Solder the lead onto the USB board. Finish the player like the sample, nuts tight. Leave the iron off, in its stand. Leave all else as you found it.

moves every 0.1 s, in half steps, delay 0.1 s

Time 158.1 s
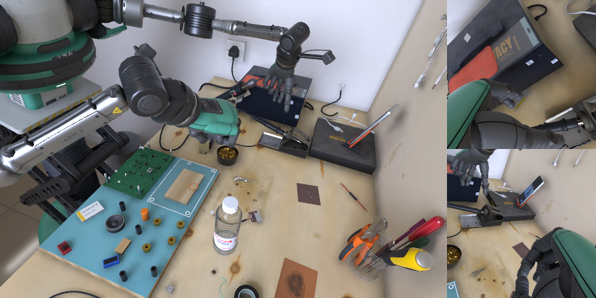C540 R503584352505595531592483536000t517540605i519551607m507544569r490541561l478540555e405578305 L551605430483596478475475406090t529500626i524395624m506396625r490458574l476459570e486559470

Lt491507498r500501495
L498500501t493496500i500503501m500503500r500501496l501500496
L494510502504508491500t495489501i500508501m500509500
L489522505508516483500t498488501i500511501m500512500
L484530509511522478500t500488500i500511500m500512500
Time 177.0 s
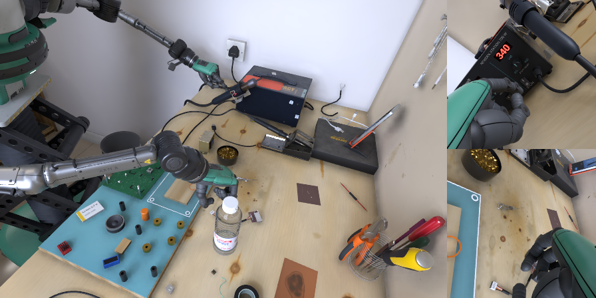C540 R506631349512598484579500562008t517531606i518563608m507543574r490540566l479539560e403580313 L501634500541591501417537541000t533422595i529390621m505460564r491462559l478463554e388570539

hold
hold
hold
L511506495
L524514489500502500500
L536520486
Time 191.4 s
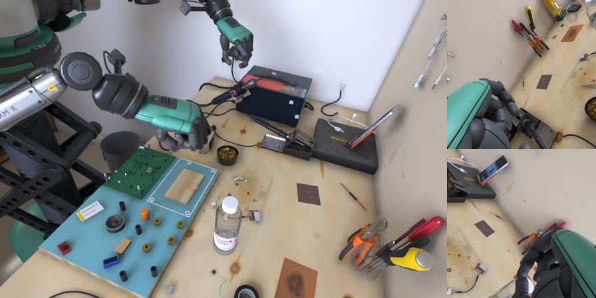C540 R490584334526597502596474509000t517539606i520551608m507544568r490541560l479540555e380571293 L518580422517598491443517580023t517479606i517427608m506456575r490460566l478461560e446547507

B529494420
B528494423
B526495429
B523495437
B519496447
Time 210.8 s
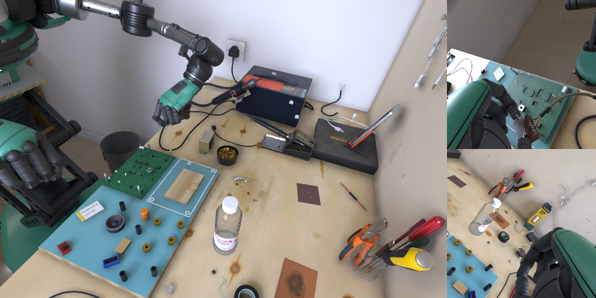C540 R438584317526597496595474485000t517539606i520551608m507544568r490541560l479540555e323571305 L472612399499600500580501561013t517473606i517434607m506455563r490458556l478458551e437561470

Rt501499500i500502499m500499502r500499501l500500501 L473506454495502495500
Rt501494501i499508500m500499505r500499503l500499503 L455508429490502493500
R497502503t500491501i498512500m500500506r500498504l500498503 L450510416487502491500
R489512520501502502500l500499503 L444510410487504489500e495510474
R480526541501506502500t500496500r500500502 L446512409487504489500e493508469
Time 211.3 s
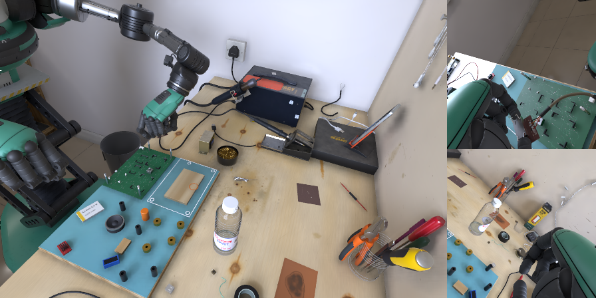C540 R437585318525597496595474484006t517532607i518562608m507544574r490539564l479539558e323572305 L463614381506599492581500559013t517473606i517434607m506455563r490458556l478458551e436564466

R471540560501508504500t500499500 L448516417487502489500e492512471
R465550574502510506500r500501501 L455524427487502491500e490518472
R462554581502510506500 L468534451492502494500e491518475
R461556584502510506500 L482544472
R462556581502510506500 L495548489
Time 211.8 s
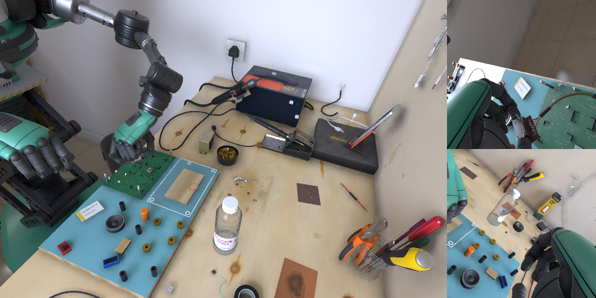C540 R428597336521598495595478476008t517531607i518563608m507544574r490540566l478539559e320576307 L453621365512598484582499557013t517473606i517434607m506455563r490458556l478458551e434568459

R463554583502510506500 L499544496
R470554585502510506500l500500501 L500526500
R477550587502508506500 L500510500
R490548592501506504500
R501544595
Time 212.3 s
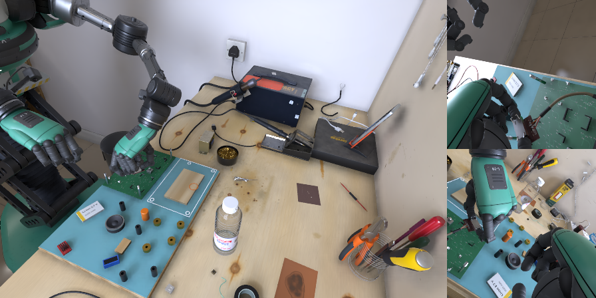C540 R421610358517598495593482468008t517531607i518563608m507544574r490540566l478539560e326588313 L453627365512598484582499557013t517473606i517434607m506455563r490458556l478458551e433570458

R514540596
R520534594e567548554
R521528581e559534548
R517522562
R510512535
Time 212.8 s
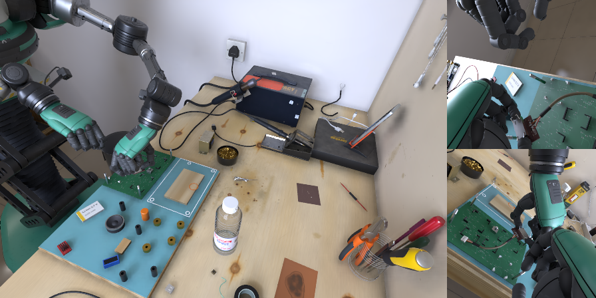C540 R425619379517598494593482468008t517531607i518563608m507544574r490540566l478539560e341599326 L453627365512598484582499557013t517473606i517434607m506455563r490458556l478458551e433570458

L498500501
hold
R499498498
L500500500
L502510501498500499500
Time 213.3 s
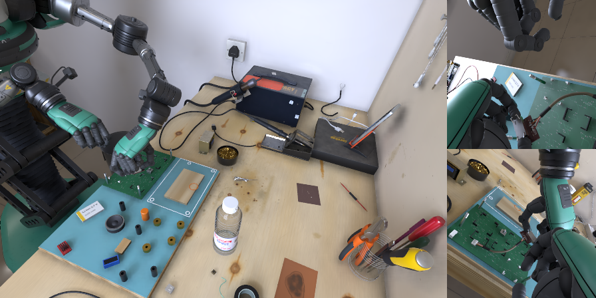C540 R425619381517598495593482468008t517531607i518563608m507544574r490540566l478539560e342600327 L453627365512598484582499557013t517473606i517434607m506455563r490458556l478458551e433570458

L502520501
L504528501498500499500
L504528501
L504528501498500499500
L504524501498498499500
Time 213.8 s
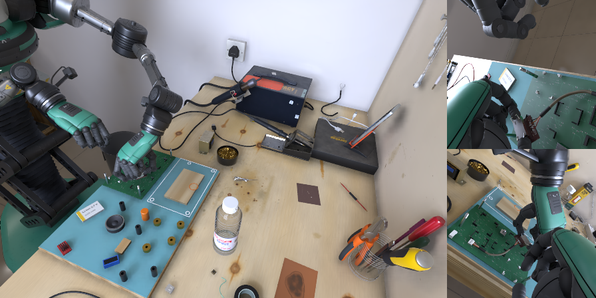C540 R425619381517598495593482468008t517531607i518563608m507544574r490540566l478539560e342600327 L454633365513597482582499557013t517473606i517434607m506455563r490458556l478458551e432573458

L502516501t500489495r499499500
L501506502
hold
hold
hold
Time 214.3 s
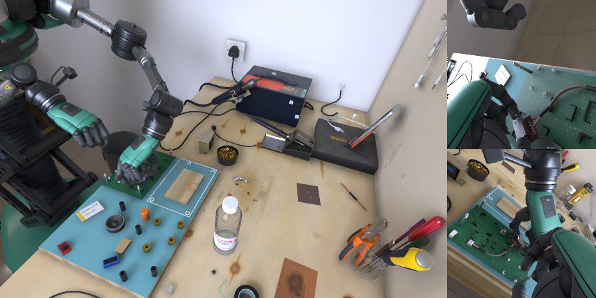C540 R425619381517598495593482468008t517531607i518563608m507544574r490540566l478539560e342600327 L454636365514597481582500558013t517473606i517434607m506455563r489457556l478458551e431575458

hold
hold
L500504500
L500508500502500501500
L500510500505502503500
